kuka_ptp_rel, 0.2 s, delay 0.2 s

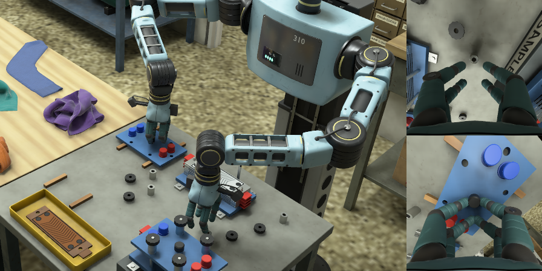R joints 77 64 -98 124 -106 77 28, 375 -224 39, -1 1 -100, -83 -56 0, 14, tips 19 -15 130, 19 15 130, -19 5 127, -19 -4 128. L joints 76 24 -84 73 -103 86 69, 550 115 60, 0 0 -100, 94 35 0, 28, tips 19 22 131, 19 -22 131, -19 -22 131, -19 22 131. Torso joints 744. Base. Camera 1441 819 1125, -63 -52 -58, -68 73 9

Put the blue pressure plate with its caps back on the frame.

R: PTP_REL {A1 3.95, A2 0.69, A3 0.63, A4 1.63, A5 3.69, A6 2.60, A7 0.23}
R: GRIP(0.0)
L: PTP_REL {A1 0.04, A2 0.07, A3 0.02, A4 0.12, A5 0.02, A6 0.05, A7 0.04}
